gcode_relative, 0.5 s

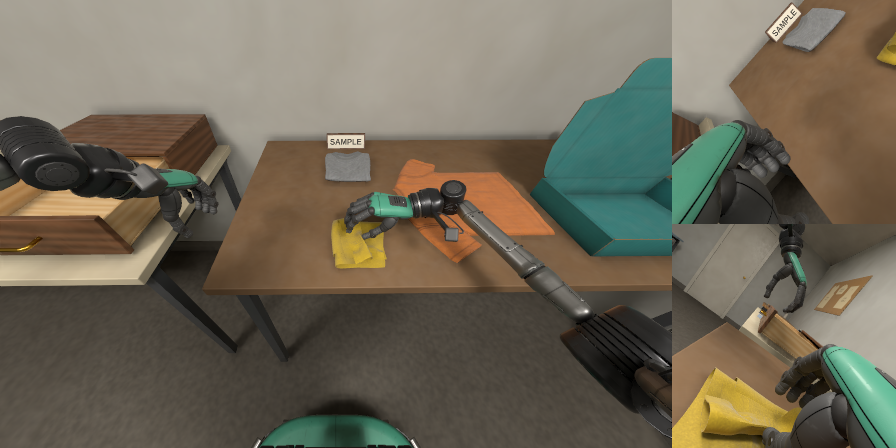R 537 -56 43, 1 60 -80, 1 80 60, 35, tips 15 22 124, 21 72 126, 4 72 125, -13 72 122, -27 74 110. L 484 273 138, 1 1 -100, -97 26 -1, 52, tips 15 -14 124, 21 -81 125, 3 -81 125, -12 -81 121, -27 -83 109. Base. Head 0 36. Camera 163 0 452, 70 0 -71, 0 -100 0

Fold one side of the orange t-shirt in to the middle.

T1 G91 G1 X-0.3 Y1.0 Z10.8 A-12.8 B0.1 C0.0 S34.6
T2 G91 G1 X0.0 Y0.0 Z0.0 A0.0 B0.0 C0.0 S52.5
